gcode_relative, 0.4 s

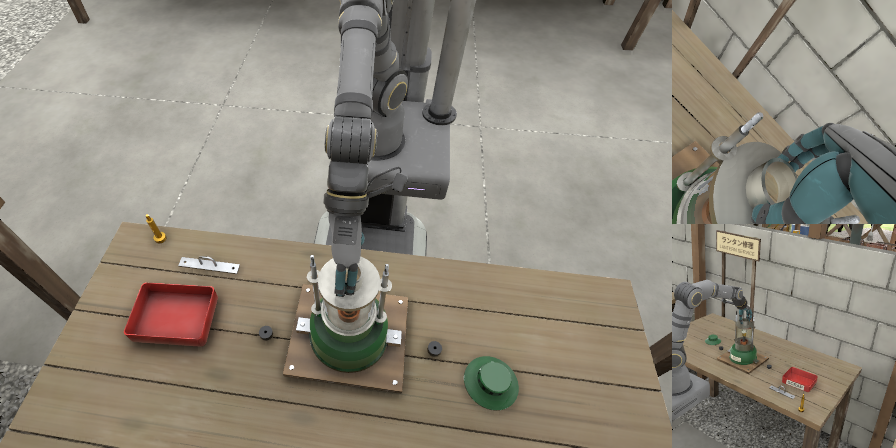R 548 -2 251, 0 0 -100, 100 0 0, 41, tips 13 12 104, 18 66 106, 4 66 106. Base. Camera 907 44 868, -59 -11 -80, -15 99 -2

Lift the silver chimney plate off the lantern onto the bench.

G91 G1 X0.0 Y0.0 Z0.0 A0.0 B0.0 C0.0 S24.9
M100 (thumb) 0.1 8.7 -1.0
M100 (index) 0.3 -2.9 -0.5
M100 (middle) 0.0 -1.1 -1.2
